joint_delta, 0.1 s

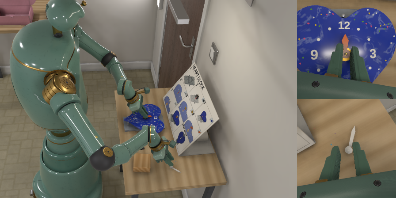R joints 58 60 -81 103 50 -70 -82, 522 -363 49, 54 -17 -82, -32 -95 -1, 22. L joints 51 5 -78 97 48 -105 -80, 449 -71 70, 53 -14 -83, -25 -97 1, 13. Torso joints 368. Base. Camera 185 -1157 1252, 17 70 -69, 98 -17 7

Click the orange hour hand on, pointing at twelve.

R487484496468475528492496 L500500499499498502499487 B500500500
